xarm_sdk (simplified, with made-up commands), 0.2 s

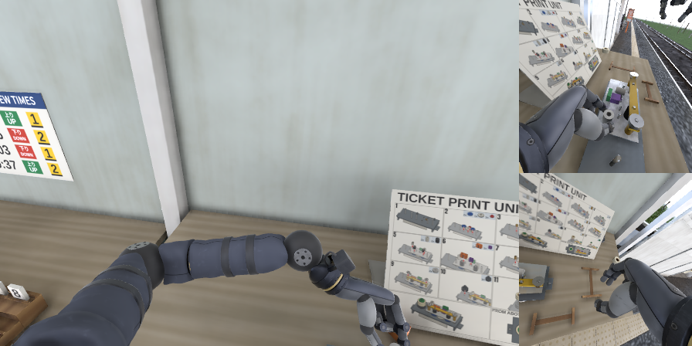R 486 -294 1134, 0 0 -100, 100 -9 0, 36, tips 15 21 125, 23 72 125, 6 73 125, -10 40 66, -21 39 59. L 467 32 948, -38 -59 -71, -83 55 -2, 7, tips 15 -32 124, 15 -62 125, 7 -45 63, -10 -42 56, -22 -42 51. Base. Head 38 26. Camera 134 57 1410, 70 55 -45, 62 -79 -1
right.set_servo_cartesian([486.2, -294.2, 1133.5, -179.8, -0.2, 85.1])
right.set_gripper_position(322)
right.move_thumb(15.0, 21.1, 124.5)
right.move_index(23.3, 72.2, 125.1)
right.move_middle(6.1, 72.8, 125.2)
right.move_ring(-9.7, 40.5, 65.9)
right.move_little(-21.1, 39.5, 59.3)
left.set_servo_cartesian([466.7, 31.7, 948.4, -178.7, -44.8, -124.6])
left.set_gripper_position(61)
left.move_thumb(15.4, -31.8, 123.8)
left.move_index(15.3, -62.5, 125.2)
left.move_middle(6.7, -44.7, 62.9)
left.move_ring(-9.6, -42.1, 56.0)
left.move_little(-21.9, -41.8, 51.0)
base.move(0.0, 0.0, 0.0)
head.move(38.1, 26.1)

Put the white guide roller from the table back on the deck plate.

right.set_gripper_position(325)
right.move_thumb(14.8, 20.5, 124.4)
right.move_middle(6.0, 72.8, 125.1)
right.move_ring(-9.8, 40.2, 66.0)
right.move_little(-20.8, 39.5, 59.5)
left.set_servo_cartesian([467.3, 31.2, 933.8, -178.8, -44.9, -124.6])
left.set_gripper_position(0)
left.move_thumb(16.3, -47.4, 118.8)
left.move_index(17.9, -46.6, 120.0)
left.move_middle(6.6, -44.9, 63.0)
left.move_ring(-10.5, -41.9, 55.8)
left.move_little(-21.5, -41.8, 50.9)
